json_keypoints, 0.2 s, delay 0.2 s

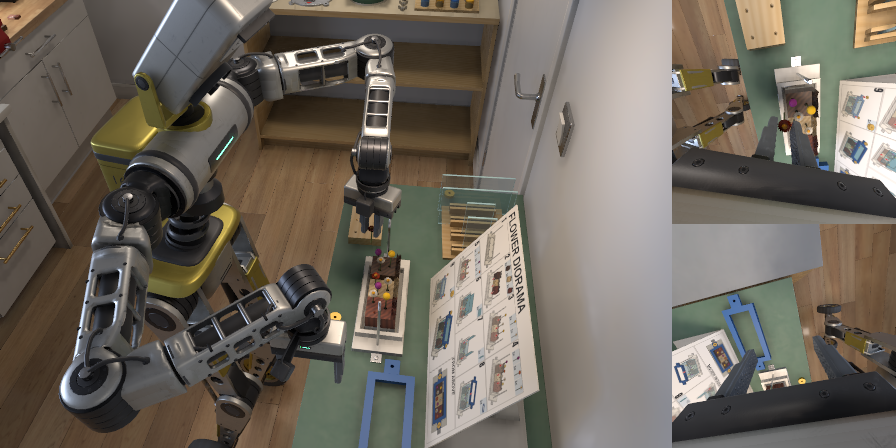R 379 -299 234, 0 -1 -100, -99 -14 0, 78. L 376 99 180, -1 0 -100, 98 -20 -1, 19. Base. Camera 581 -750 1065, -23 67 -71, 96 30 -2
{"right": {"points": [378.7, -298.3, 353.9, 427.0, -292.3, 233.8, 330.2, -305.9, 234.0]}, "left": {"points": [377.2, 99.1, 299.6, 395.4, 95.4, 179.5, 357.4, 103.1, 179.8]}, "base": [0.0, 0.0, 0.000]}

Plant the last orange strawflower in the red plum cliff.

{"right": {"points": [378.6, -298.7, 353.6, 426.9, -292.5, 233.5, 330.1, -306.1, 233.7]}, "left": {"points": [411.8, -5.0, 291.5, 429.4, -9.1, 171.5, 393.4, -1.8, 171.6]}}
